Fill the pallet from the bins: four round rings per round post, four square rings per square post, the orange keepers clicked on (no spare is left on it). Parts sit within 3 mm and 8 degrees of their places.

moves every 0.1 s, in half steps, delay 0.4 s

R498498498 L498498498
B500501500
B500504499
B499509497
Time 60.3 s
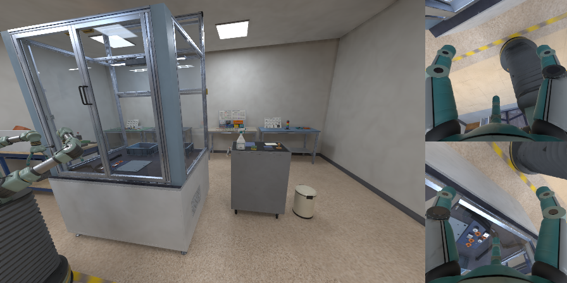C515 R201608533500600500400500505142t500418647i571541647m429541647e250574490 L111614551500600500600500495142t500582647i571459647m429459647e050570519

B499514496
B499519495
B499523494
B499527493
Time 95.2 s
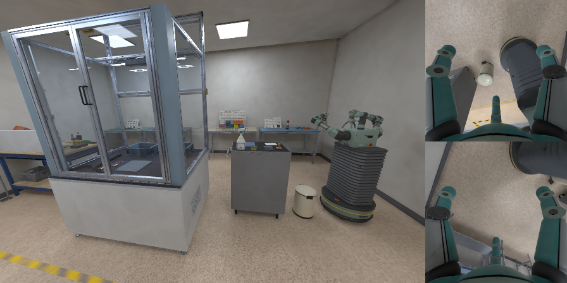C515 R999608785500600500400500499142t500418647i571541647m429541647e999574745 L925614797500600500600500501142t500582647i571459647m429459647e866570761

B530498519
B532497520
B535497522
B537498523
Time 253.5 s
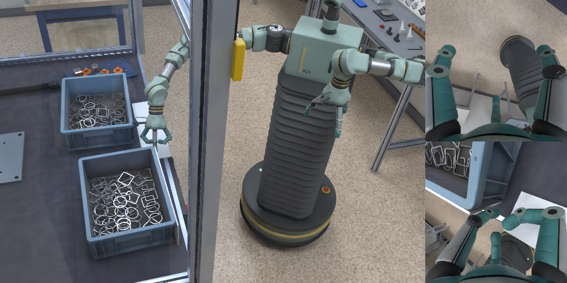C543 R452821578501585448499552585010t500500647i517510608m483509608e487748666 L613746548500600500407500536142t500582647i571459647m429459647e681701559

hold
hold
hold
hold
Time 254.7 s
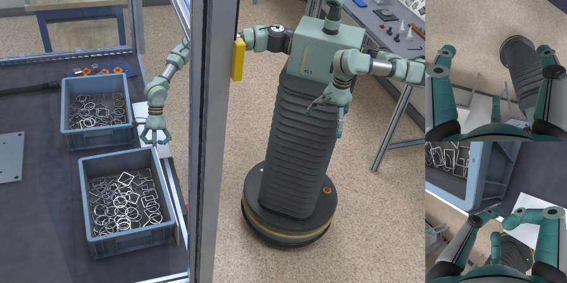C543 R452824578500585447500553585010t500500646i517510608m483509608e488750666 L613746548500600500407500536142t500582647i571459647m429459647e681701559

R504532501
R504522501
R502510504
R501504506
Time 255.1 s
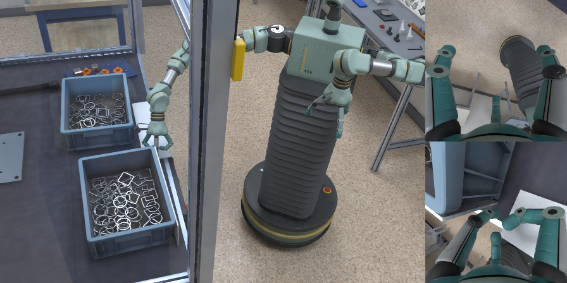C543 R453833578500584446500554584010t500500646i517510608m483509608e488755665 L613746548500600500407500536142t500582647i571459647m429459647e681701559

R500498510
R499498517
R500496520
R499496522503500500500
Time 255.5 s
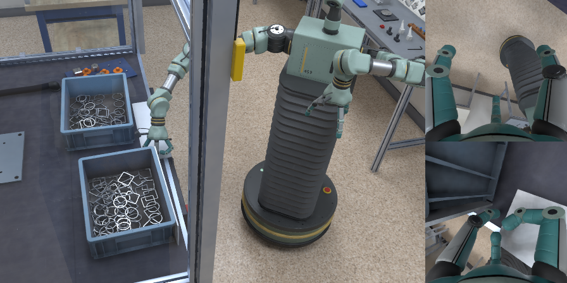C543 R453837578500584446500554584010t500500646i517510608m483509608e489757664 L613746548500600500407500536142t500582647i571459647m429459647e681701559

R496496525506502499500
R494494528510502500500
R491494531513504500500
R492494534516504499500
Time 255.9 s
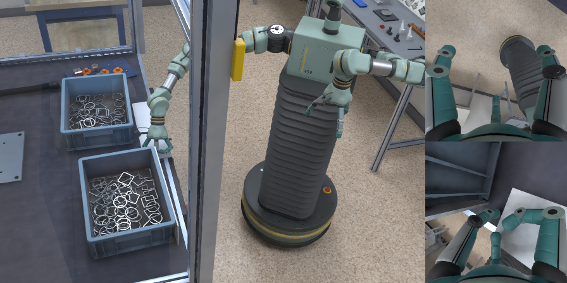C543 R452837581500584446500554584010t500500646i517510608m483509608e488757666 L613746548500600500407500536142t500582647i571459647m429459647e681701559

R491496538516504499500
R491494538514504501500
R491494538513504500500
R491494538513504500500
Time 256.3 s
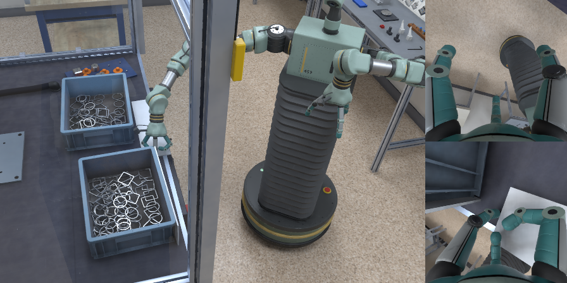C543 R451837586499587451501549587010t500500647i517510608m483509608e488755667 L613746548500600500407500536142t500582647i571459647m429459647e681701559

R491496538513504500500
R491496538513504500500
R491494538513504500500
R491494538513504500500
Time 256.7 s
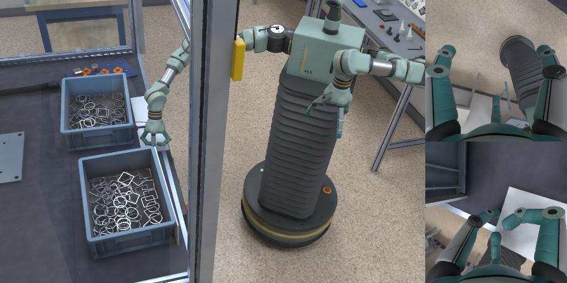C543 R448837593499591459504541591010t500500647i517510608m483509608e487752669 L613746548500600500407500536142t500582647i571459647m429459647e681701559

R491496538513504500500
R492496534513502500500
R495492516
R504484498506500499500
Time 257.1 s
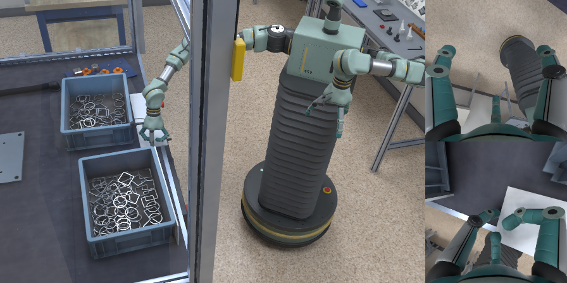C543 R446837600498594467507533594010t500500647i517510608m483509608e487751671 L613746548500600500407500536142t500582647i571459647m429459647e681701559

R516456492510490500500
R525430497514480501500 L504498501
R528416503519474502500
R525424507517476501500e504456485
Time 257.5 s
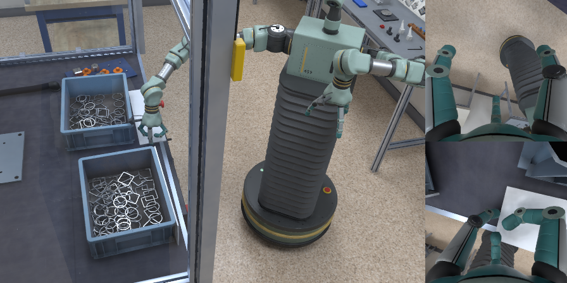C543 R444837605498596473508527596010t500500647i517510608m483509608e487750670 L613746548500600500407500536142t500582647i571459647m429459647e681701559

R516448505513484500500e503470480
Re503486482
hold
R503498502500500500500
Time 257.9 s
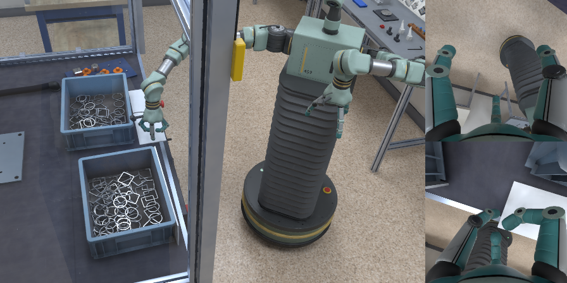C543 R448825605500598482496518598010t500500646i517510608m483509608e487742670 L613746548500600500407500536142t500582647i571459647m429459647e682701559

hold
hold
hold
hold
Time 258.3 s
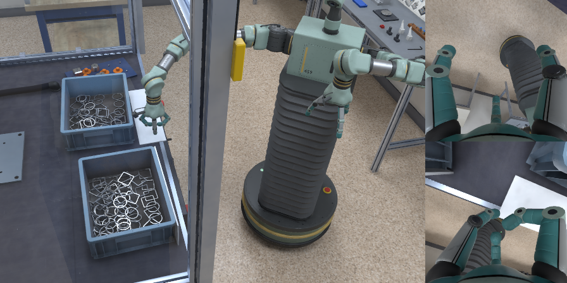C543 R449821605501599486491514599010t500500646i517510608m483509608e487740669 L613746548500600500407500536142t500582647i571459647m429459647e681701559

R505496516503488502500
R507498530508474506500
R509498544511464508500
R511498548512462507500e498504526
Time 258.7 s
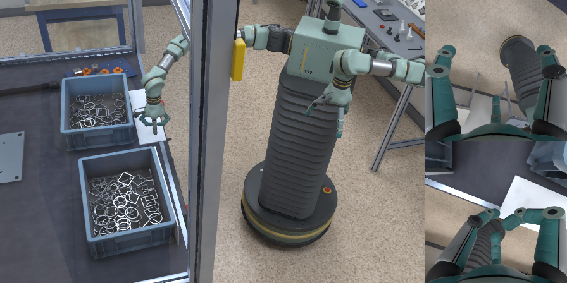C543 R449821605501599486491514599010t500500646i517510608m483509608e487740669 L613746548500600500407500536142t500582647i571459647m429459647e682701559

R510498553512460507500
R508498552514460508500
R510498550514460508500
R510498550513460510500e499506532
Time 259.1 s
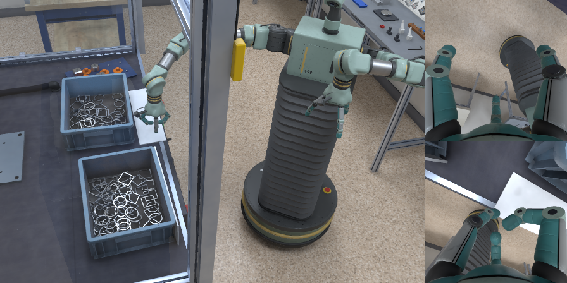C543 R450821612499600492472507596010t500500646i517510608m483509608e487739674 L613746548500600500407500536142t500582647i571459647m429459647e682701559

R510498550513460510500
R508498552514460508500
R510498550514460508500
R510498550514460508500e502508537
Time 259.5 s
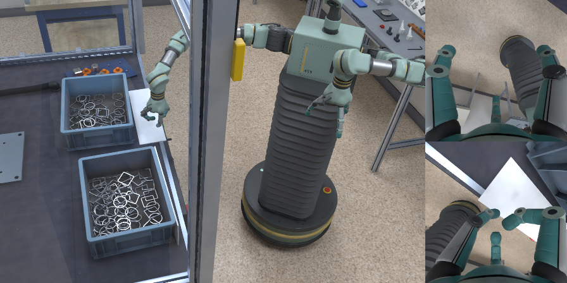C543 R451822622495600500448498585010t500500646i517510608m483509608e486740681 L613746548500600500407500536142t500582647i571459647m429459647e682701559

R508502552514460508500
R507502550513460510500
R506504548510460510500
R508504546509462512500
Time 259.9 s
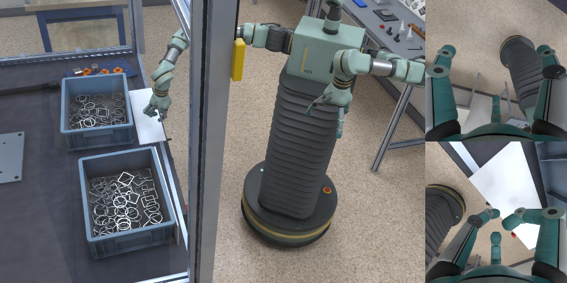C543 R452822630490599506430489570010t500500646i517510608m483509608e487741689 L613746548500600500407500536142t500582647i571459647m429459647e682701559

R506504545505462514500
R505506544504460515500
R505508544502460517500
R505510544502460517500
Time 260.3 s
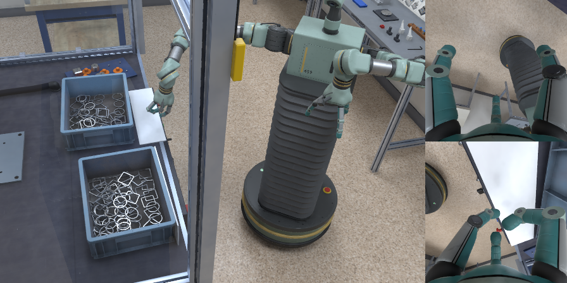C543 R453823639481598509415479549010t500500646i517510608m483509608e488743698 L613746548500600500407500536142t500582647i571459647m429459647e681701559

R503510542502460517500
R503510542502460517500
R501510541502460517500
R503510542502462517500
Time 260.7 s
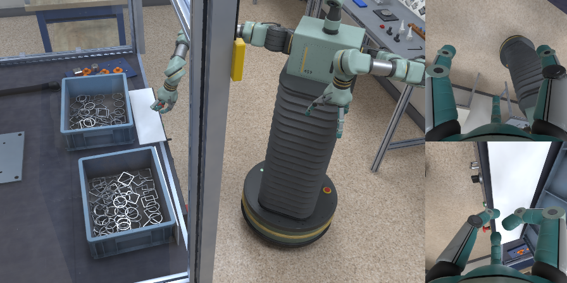C543 R453825648468595504408468522010t500500646i517510608m483509608e491746710 L613746548500600500407500536142t500582647i571459647m429459647e681701559

R503512540501462516500
R502516537501462516500
R501522531500468513500e517494531
R501530526501478508500e506488512
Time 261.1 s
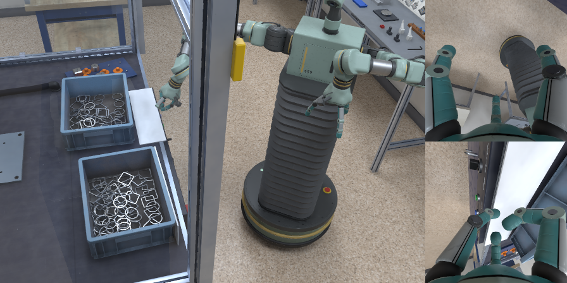C543 R452827655459591497409459501010t500500646i517510608m483509608e496749721 L613746548500600500407500536142t500582647i571459647m429459647e681701559

R501538516501488506500e493486490
R501542506500496503500e482486471
R502542501
R502540501
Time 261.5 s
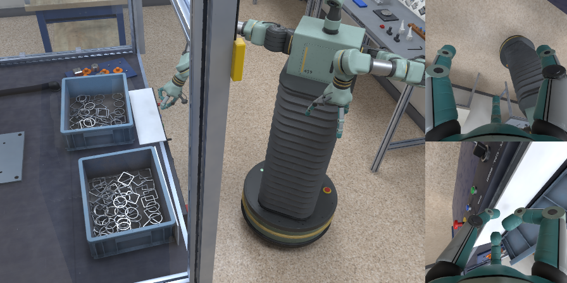C543 R452832661453587488415451479010t500500646i517510608m483509608e500749728 L613746548500600500407500536142t500582647i571459647m429459647e681701559

R502524501
R502508501
hold
hold
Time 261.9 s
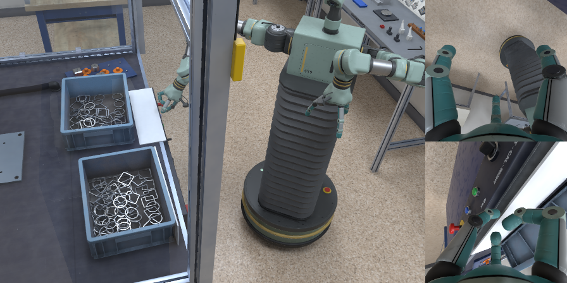C543 R452841662452587487416450477010t500500646i517510608m483509608e498747724 L613746548500600500407500536142t500582647i571459647m429459647e681701559

hold
hold
hold
R491496498
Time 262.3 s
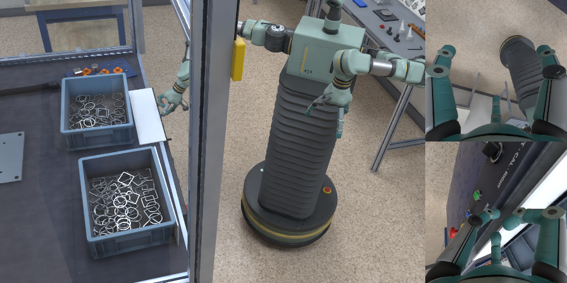C543 R452842662452587487416450477010t500500646i517510608m483509608e497747723 L613746548500600500407500536142t500582647i571459647m429459647e681701559

R481496495
R475496493
R475494493
R482488494
R491482498
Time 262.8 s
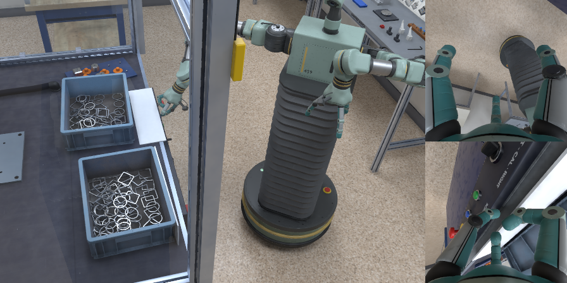C543 R450842662452587487416450477010t500500646i517510608m483509608e497747722 L613746548500600500407500536142t500582647i571459647m429459647e681701559

R499478502
R502472501
R498464499
R494456498
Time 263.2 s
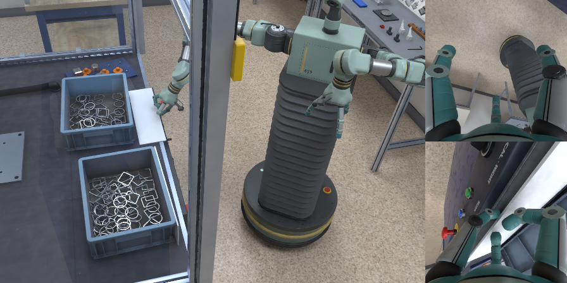C543 R446840660452587487416450477010t500500647i517510608m483509608e496747721 L613746548500600500407500536142t500582647i571459647m429459647e681701559

R491452498
R490452497
R487452498
R482454497
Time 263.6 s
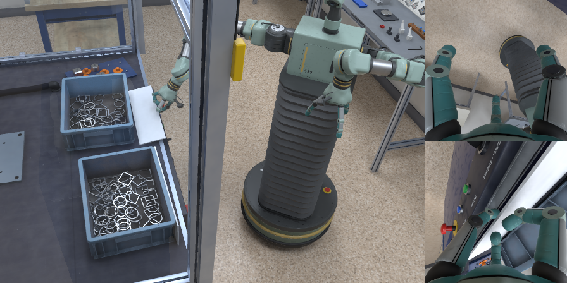C543 R445835660452587487416450477010t500500647i517510608m483509608e497747723 L613746548500600500407500536142t500582647i571459647m429459647e681701559

R479454494
R478456493
R475458493
R472462494
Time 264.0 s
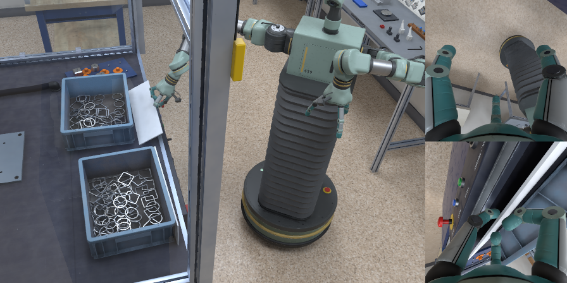C543 R442827660452587487416450477010t500500647i517510608m483509608e498746725 L613746548500600500407500536142t500582647i571459647m429459647e681701559

R470466493
R472470491
R482478494
hold
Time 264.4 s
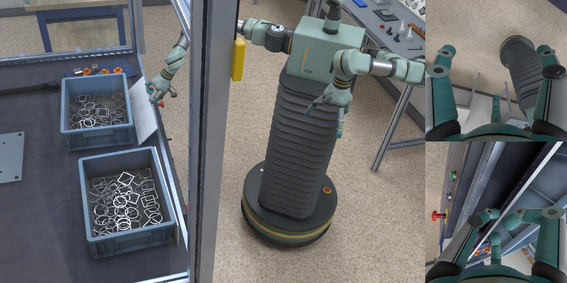C543 R436819658452587487416450477010t500500647i517510608m483509608e498745724 L613746548500600500407500536142t500582647i571459647m429459647e681701559

hold
hold
R493492500
R482488497
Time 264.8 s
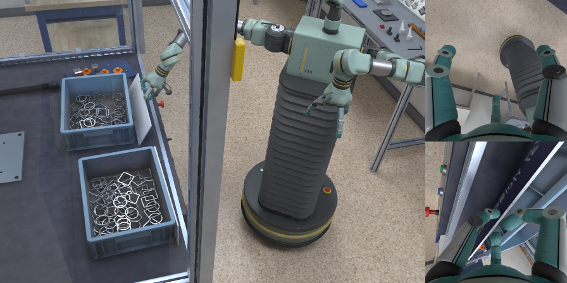C543 R433816657452587487416450477010t500500647i517510608m483509608e497745723 L613746548500600500407500536142t500582647i571459647m429459647e681701559

R475484493
R473484492
R472486494
R472488494
R476490495
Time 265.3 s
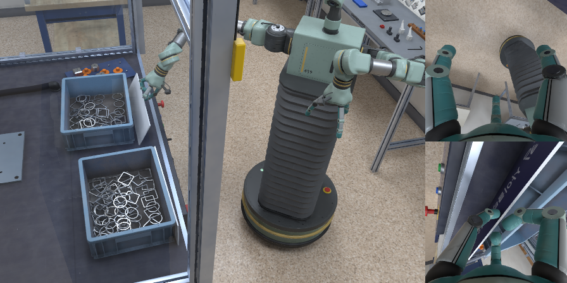C543 R431815656452587487416450477010t500500647i517510608m483509608e496745721 L613746548500600500407500536142t500582647i571459647m429459647e681701559

R481490495
R484492495
R484494495
R485496496
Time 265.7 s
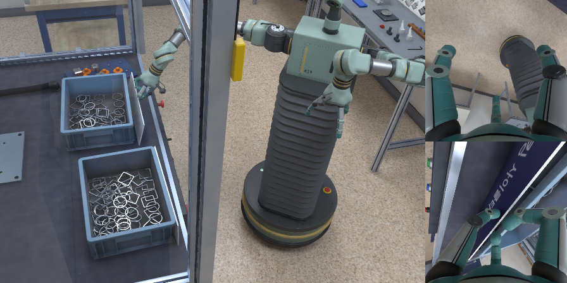C543 R425813655452587487416450477010t500500646i517510608m483509608e494745717 L613746548500600500407500536142t500582647i571459647m429459647e681701559

R485496496
R488496496
R490496497
R491496498
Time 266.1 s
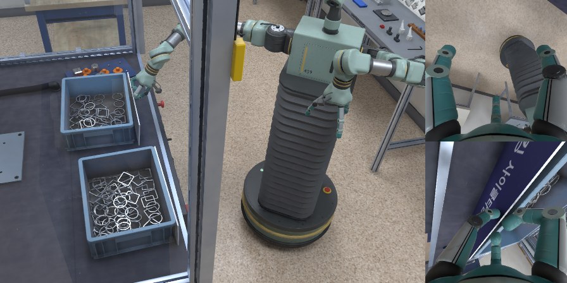C543 R421813654452587487416450478010t500500646i517510608m483509608e493745715 L613746548500600500407500536142t500582647i571459647m429459647e682701559

R493496500
hold
R499496502
hold
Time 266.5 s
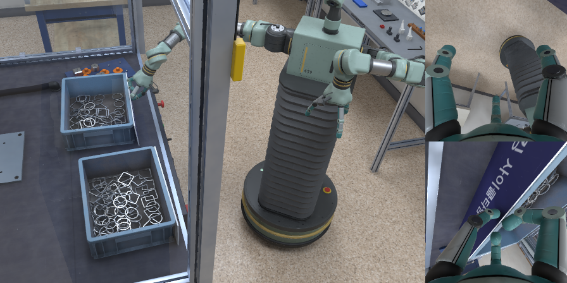C543 R419813653452587487416450477010t500500647i517510608m483509608e492745712 L613746548500600500407500536142t500582647i571459647m429459647e682701559

Rt500502500
hold
Rt500502499
Rt500502499
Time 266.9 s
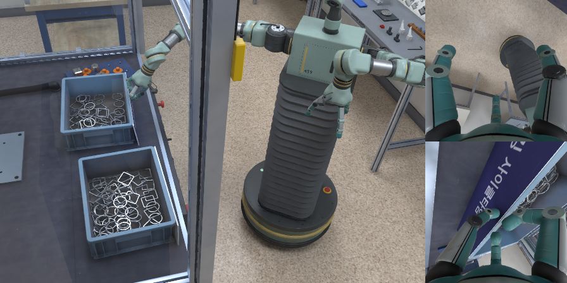C543 R418812653452587487416450477010t500499647i517510608m483509608e492745712 L613746548500600500407500536142t500582647i571459647m429459647e681701559

hold
Rt500503499
hold
Rt500503498
R502500501
R510504503499500504500
R521512506498500509500
R526526509496500512500t500502499
R524540508496500515500t500500501
R520550507495500516500t500499501
R516552502494500518500t500498501
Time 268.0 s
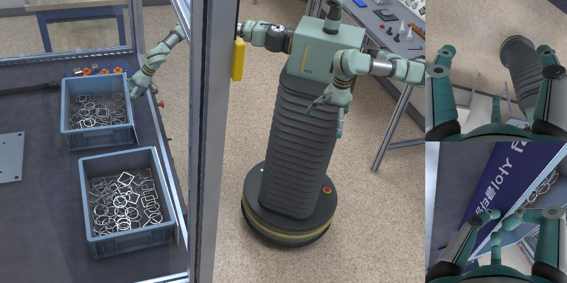C543 R420814653449585487418448478011t500502646i517510608m483509608e493745713 L613746548500600500407500536142t500582647i571459647m429459647e681701559

R507542500495500514500
R498528499497500510500
R491512498
R488504499
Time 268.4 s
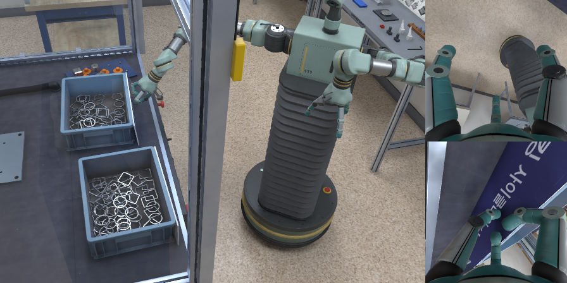C543 R422823654442580485423440479010t500501646i517510608m483509608e494745716 L613746548500600500407500536142t500582647i571459647m429459647e682701559

R487496498
R488496496
R488494496
R488496496
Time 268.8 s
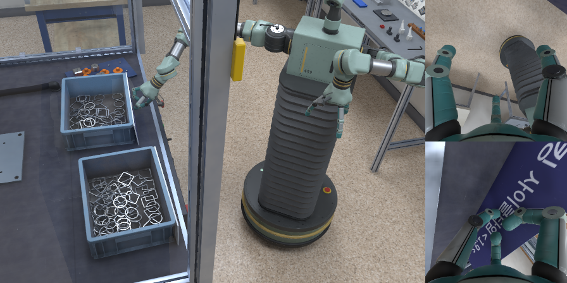C543 R421827654438577484426436480010t500500647i517510608m483509608e493746713 L613746548500600500407500536142t500582647i571459647m429459647e681701559

R487496498
R485496496
R485498496t500503499
R487500498m500501500
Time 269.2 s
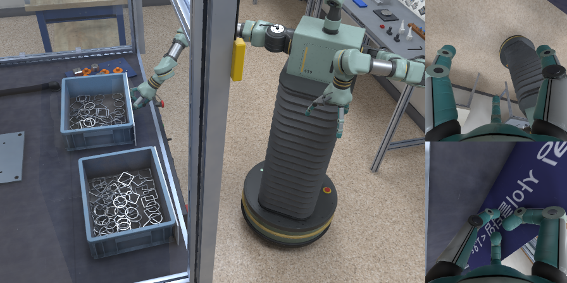C543 R418827653438577484425436480010t500499647i517510608m483509608e492746712 L613746548500600500407500536142t500582647i571459647m429459647e681701559

Rt500505498
Rt500506498
Rt500506497
Rt500506497
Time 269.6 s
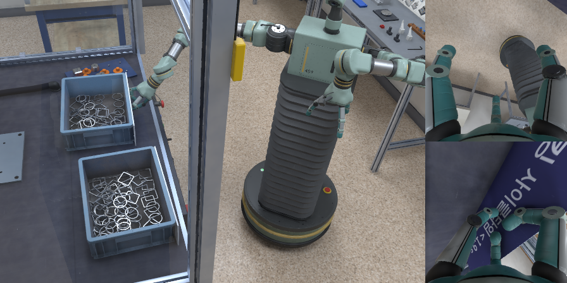C543 R418826653439577484425437480012t500497648i517510608m483509608e492746711 L614746548500600500407500536142t500582647i571459647m429459647e681701559

Rt500507497
Rt500507497m500501500
hold
Rt500507496
Rt500508496
hold
R500498500t500508496
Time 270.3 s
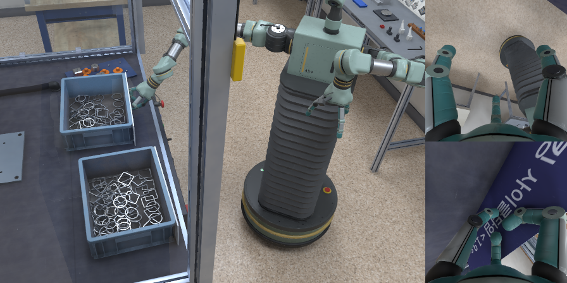C543 R417827653439577484425437480011t500498648i517510608m483510608e492746710 L613746548500600500407500536142t500582647i571459647m429459647e681701559

R509496502m500500501
R512484504500498500500t500508495
R512468504501498496500t500506496
R508454503500500493500m500499500
R504448501502500491500t500499500
R503446502503500490500t500495503
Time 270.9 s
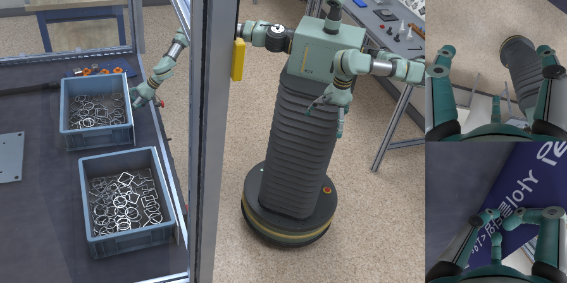C543 R418827653439577484425437480011t500502646i517510608m483510608e492746712 L613746548500600500407500536142t500582647i571459647m429459647e681701559

R502450501503500490500t500494503
R498460499t500496503
R496474499501500496500
R493484500t500499501
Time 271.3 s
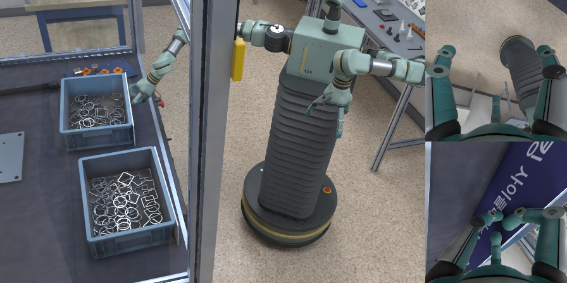C543 R419819653442580484423440479013t500506643i517510608m483509609e493745715 L613746548500600500407500536142t500582647i571459647m429459647e682701559

R491492498
R490494497
R488496496
R485498496t500502499
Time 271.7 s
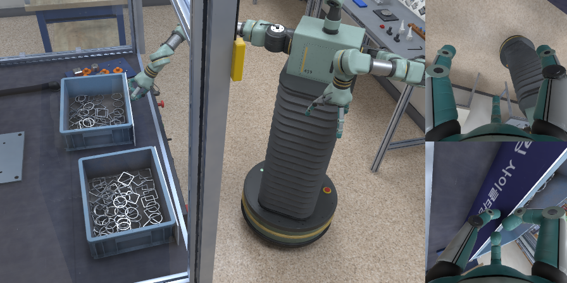C543 R418813653446583485420444478010t500500647i517510608m483509609e493744715 L613746548500600500407500536142t500582647i571459647m429459647e681701559

R482500497t500504498
R482500497
Rt500507497
Rt500508496
